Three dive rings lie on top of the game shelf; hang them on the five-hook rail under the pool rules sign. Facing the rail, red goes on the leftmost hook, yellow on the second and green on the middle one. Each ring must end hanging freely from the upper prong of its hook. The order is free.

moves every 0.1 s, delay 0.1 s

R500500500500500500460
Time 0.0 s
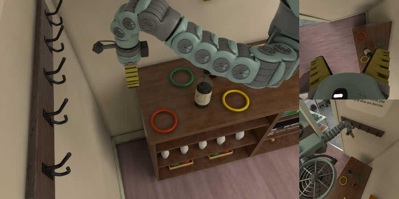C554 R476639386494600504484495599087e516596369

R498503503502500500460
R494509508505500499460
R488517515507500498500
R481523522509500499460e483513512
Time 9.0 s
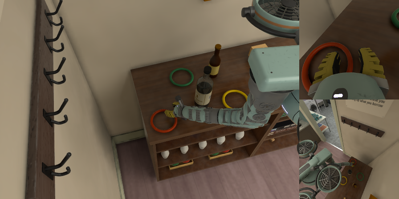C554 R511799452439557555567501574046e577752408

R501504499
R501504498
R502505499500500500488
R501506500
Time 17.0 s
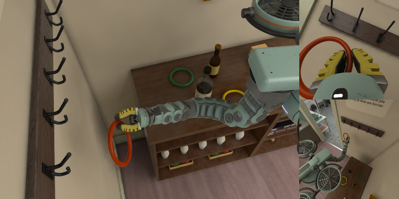C554 R464675361422453457486447584011e536719401

R500450471498491499500
R501450470499491499500
R502450470499492498500
R502450470499493497500
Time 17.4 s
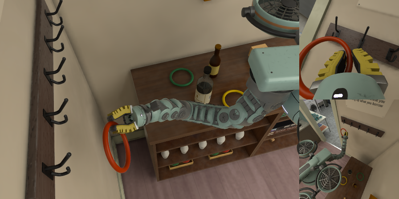C554 R463653347429453448474449582011e526710391

R503450471498493496500
R503452472498494495500
R503457474499495495500e494459474
R504462477499496495500e497462475
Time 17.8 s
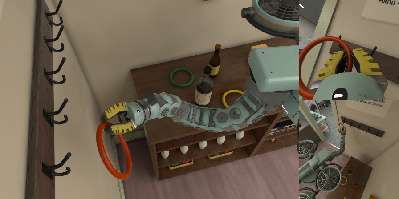C554 R465633335432456442463453580011e518694380

R503471484499498496500
R502481488499499496500
R501490494
hold
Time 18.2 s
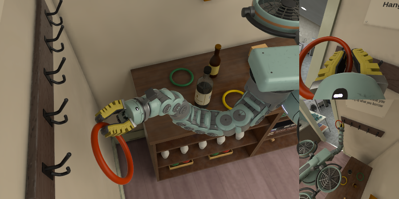C554 R466622329431459441458456579011e517682371

R500500500
hold
R499500500
R493499499
R486498498
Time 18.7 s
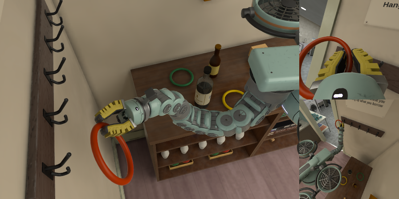C554 R465622329431459441458456579011e517681370

R478496496
R472496495501501500500
R469497493501501501500
R468500493501502502500
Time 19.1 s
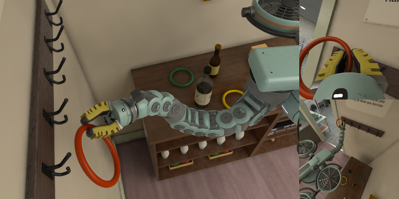C554 R456620327431459440459455579011e514678365

R469508493500501503500
R473512493500501505500
R478518495499501506500
R484521496499501506500
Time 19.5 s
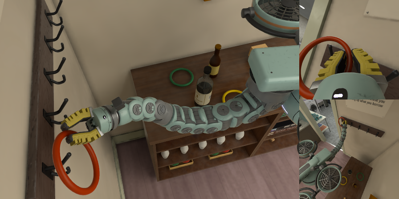C554 R444623324433455441462452579011e508675363

R487523498499500505500
R490520499499500505500
R492517499499500504500
R495512500499501503500
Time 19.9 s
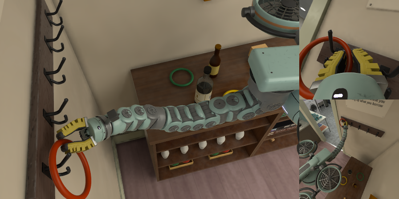C554 R439631323437449442466451580011e506680364

hold
R499503499
hold
R500500500
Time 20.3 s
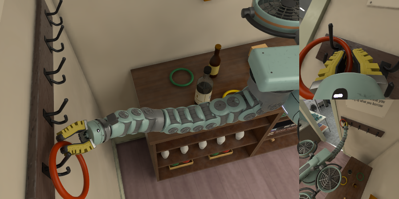C554 R438634323437448443467451581011e506682364

R500500501
R500505500
R500510500500500500538
hold
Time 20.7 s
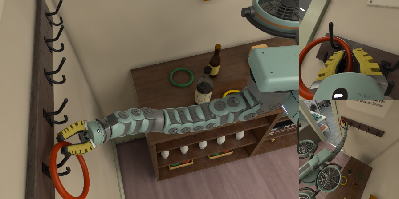C554 R438635323437448443467451581011e506682364

R500503500
hold
hold
hold
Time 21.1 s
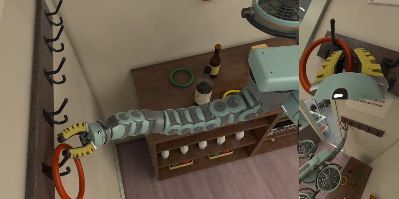C554 R438636323437448443467451581024e506684364

hold
hold
hold
hold
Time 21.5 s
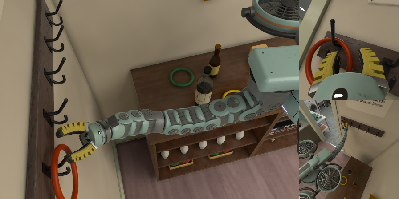C554 R438636323437448443467451581046e506684364

hold
hold
Re498498506
R504502501
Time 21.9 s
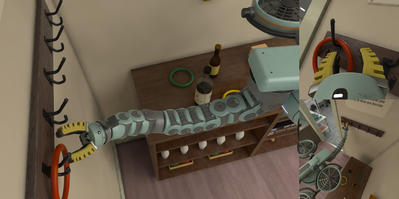C554 R438636323437448443467451581046e506684364

R511505505
R517511509
R519516518500502499500e517524513
R521520522499502499500e522528510
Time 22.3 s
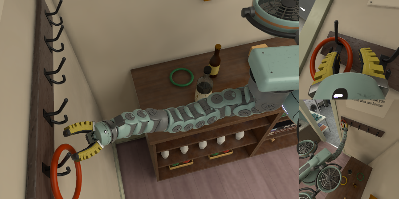C554 R443639325437448443468451581046e508687368

R520525530499504499500e528532507
R520528535499505499500e530534501
R518531538498506498500e529534495
R516533536499505497500e525532493
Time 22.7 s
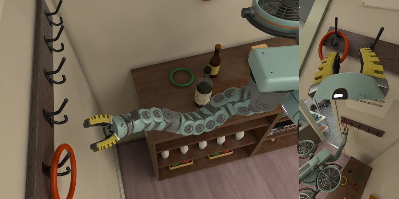C554 R451649338432448448472453584046e519699370

R516535537499506496500
R517537539499507496500
R517538541498508496500
R518538540498508496500e522532504
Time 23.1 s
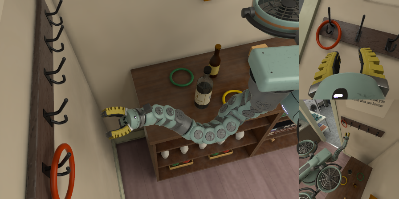C554 R458663354424451456478457587046e529711367

R519538539499509496500
R521538539499509496500
R521537539498509496500
R523537539497510496500
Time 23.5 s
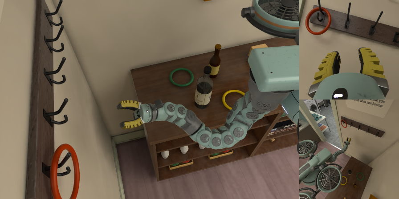C554 R466678371417455468487460591046e539722369

R524537538497510496500
R525536539497511495500
R526535537498511495500
R528535536497511495500
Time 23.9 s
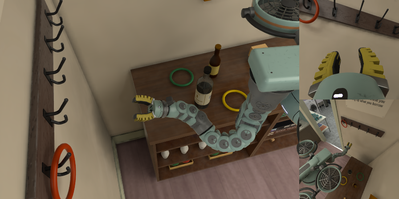C554 R476693387410459483498465594046e550730370

R530535535497512495500e529516501
R532535534497512495500
R534534533496513495500
R535533533496513495500
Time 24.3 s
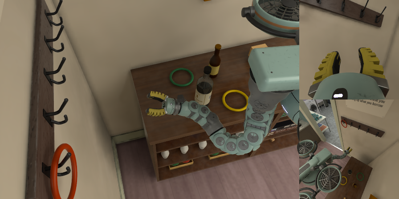C554 R489707402406465501512469594046e561736370

R536532532496514494500
R538532530495514494500
R540532528494515494500
R541531527494515495500
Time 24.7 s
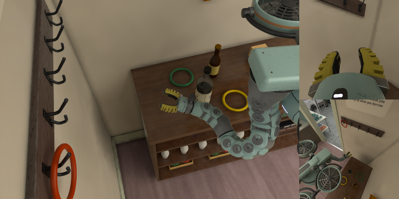C554 R504720415406473522529474592046e570738367

R542531525494516494500e514502488
R544530524494517494500
R545529521493517494500
R545528519493517495500
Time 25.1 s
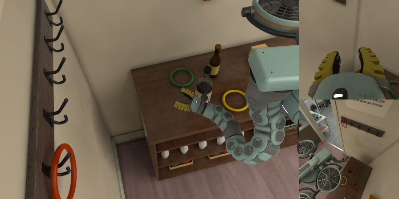C554 R522732426412483545548479585046e575739362

R541525515493516495500
R537522512493515496500
R533520510494513496500e493504495
R530518509494512496500e497506495
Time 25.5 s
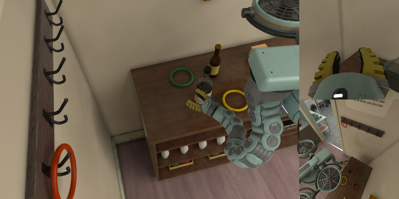C554 R539742432424494565565484574046e573737358

R529517508494512497500e497506495
R528516507494512497500e496505496
R528517507494513497500e501505495
R528518507493513497500e509505493
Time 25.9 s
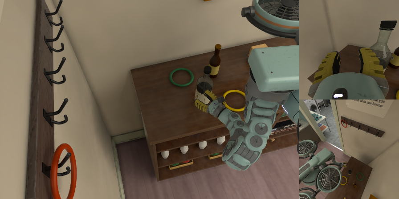C554 R550749435436503577576486564046e571740356

R530520507492513497500e518504492
R533522508491515497500e525502491
R535525509490517497500e522502495
R534528511489517497500e510504501
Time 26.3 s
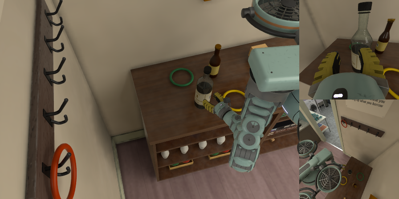C554 R563757438452514587586490549046e578742353

R533530515488517497500e498506509
R532532519487516497500e491510519
R531536523487515498500e486512528
R528540527486513499500e486514537
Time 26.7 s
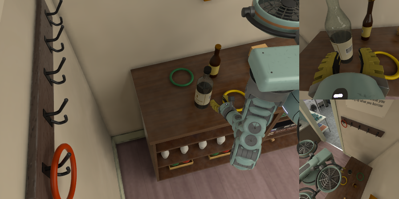C554 R576770445473531591595493530046e579744356

R525541530486511500500
R522541533487509500500
R519540533488507500500
R514536532489505500500
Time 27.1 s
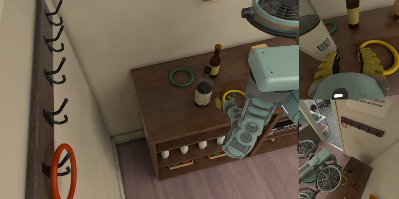C554 R586787457486547587599498517046e576751373

R511530527491503500500
R507522520494502500500
R504515513496501500500
R501507506
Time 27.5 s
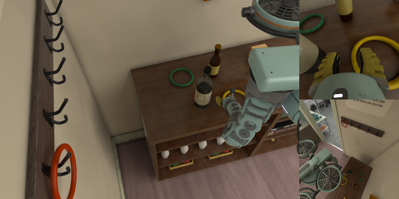C554 R591798468490556583599500512046e579755388

hold
R500500499499500500500
R500500500
hold
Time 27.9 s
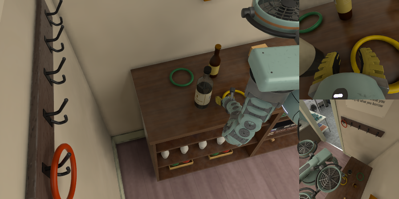C554 R591799469490557582599500512046e580755391

R500501500
R502502500
R504503501
R505503501
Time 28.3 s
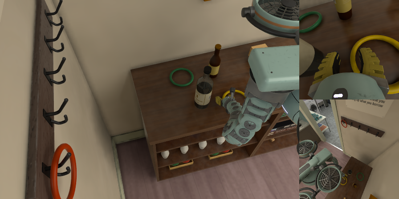C554 R591800469490557581599500512046e580755391

R504503501
R504504501
R504505501499500499487
R503505500
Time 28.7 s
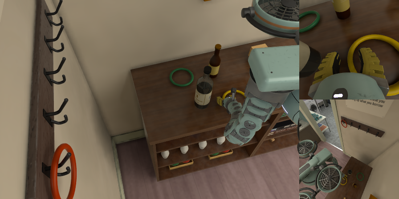C554 R593801469490557581599500512046e582756391

R501506500
R500506500
R500506500
R500505500
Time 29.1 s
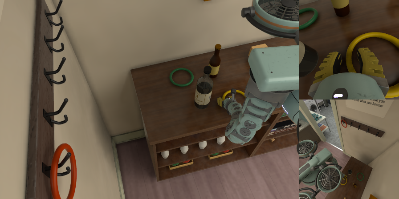C554 R593803469490558581599500512039e583756392

R500506500
R500506500
R500507499
R500500500500500500500
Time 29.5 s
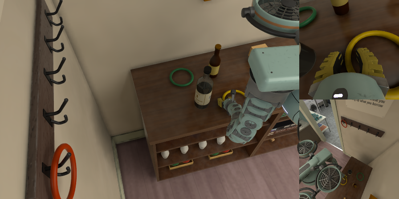C554 R593805470490557581599500512035e585757392

hold
hold
hold
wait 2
R499501499500500500490
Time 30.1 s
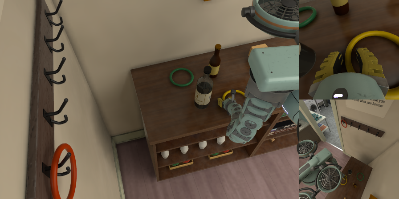C554 R593805470490557581599499512035e585757392

R499503499
R499505499500500500466
R500506499
hold
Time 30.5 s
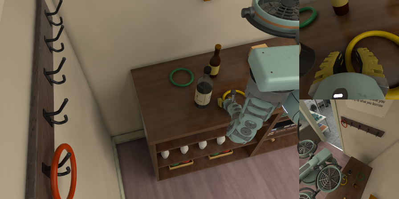C554 R593805470490557582599499512034e585757392

hold
R499506499
R498502499499500501500
R498496500499500503500
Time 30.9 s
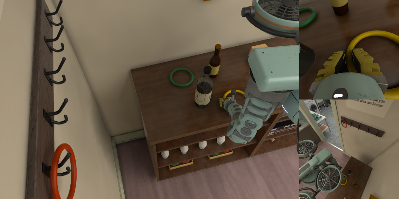C554 R594805469491557582599499512013e585757392

R500487500498500510500e506497499
R504477501498500517500e516496498
R508473501497500520500e521495499
R508473502498500521500e523495501
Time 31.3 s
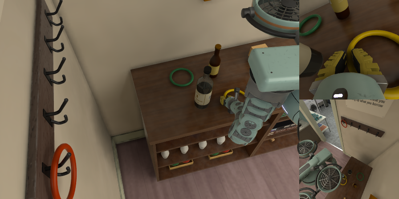C554 R594799469481557580598516512012e587756391

R510473503498500521500e528495502
R512474503498500521500e532495502
R513476502497500521500e533495503
R515477502498500521500e533494504
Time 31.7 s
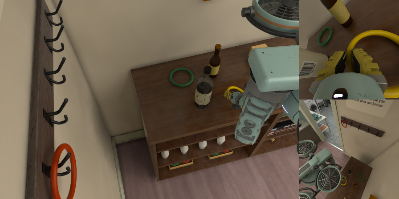C554 R598789470465552578589544511012e598754392

R516478503498500521500e532493506
R517480503498501520500e530493506
R511487502499500513500
R505494502
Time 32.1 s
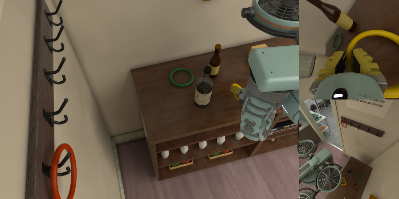C554 R604781470452542577573567509012e611752393

hold
hold
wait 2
R499501500
hold
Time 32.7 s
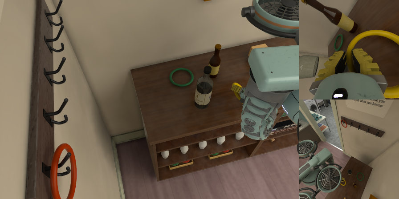C554 R605780471451541577572569509012e612751394

hold
hold
R503497500499500503500
R506493500499500506500
R511489501499500510500e516495503
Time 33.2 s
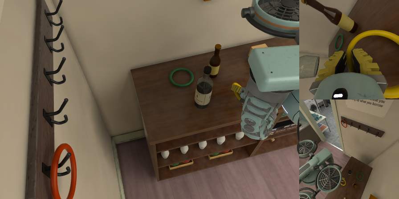C554 R605780471450541576570571509012e613751394

R513484502499500513500e520493504
R513472506501500513500e522489505
R508461508504499512500e519487504
R496452511508496507500e515485504
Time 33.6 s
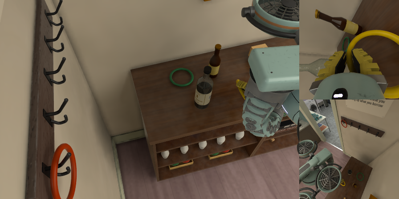C554 R610771472443532576558581509012e620749396

R486448514511495503500e508487507
R477447516513494500500
R474449516514494499500
R470451514515494498500
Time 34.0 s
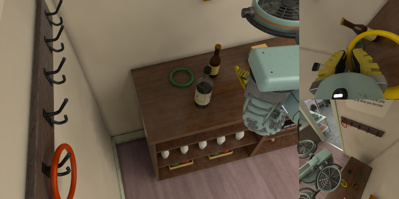C554 R604750477437518575553581525012e624743398

R467452512516493498500
R465454510516493498500
R464455508516493498500
R461456506515493498500
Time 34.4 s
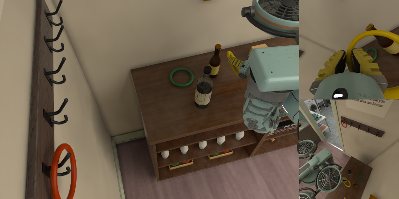C554 R590731482430505571552571547012e621740404

R459457503515492498500
R458459501515492499500
R458460498515492499500
R456461495515492500500
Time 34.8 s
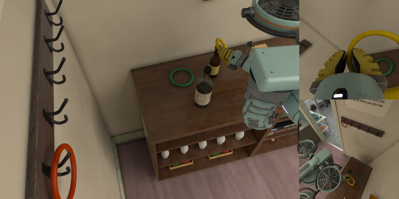C554 R573714483423492563548558566012e617737412

R455463492515491500500
R454465488514491500500
R455465485514491500500
R455467482514491501500
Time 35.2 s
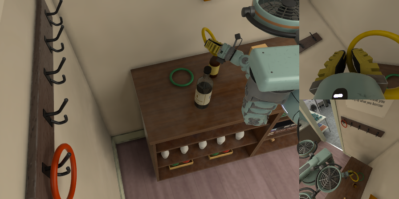C554 R555699479416481550539543582012e609734420

R456468480514491501500
R455470477513491501500
R456471474512491501500e479489514
R457473471512491502500e478489512
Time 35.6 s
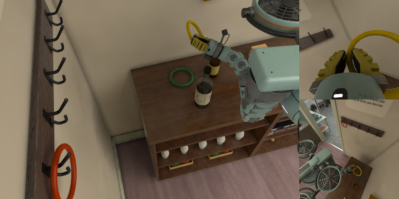C554 R537686471410472535527527592012e600731427

R458474468512491502500
R459475466511490502500
R461476464510490502500
R463478461510490502500
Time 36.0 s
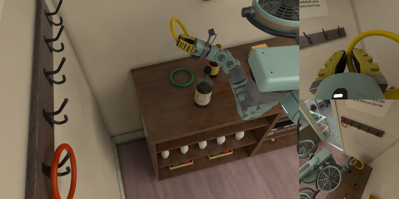C554 R520676458408465518514512598012e591726432

R464479458510491502500
R465480456510491502500
R467481455509490502500
R469482454508490502500
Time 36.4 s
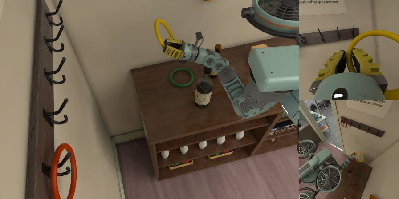C554 R505667440408462500501498600012e579721434

R470483452508491502500
R471484450508491502500e463490492
R473485450508491502500e453497482
R475486449508491502500e447501472
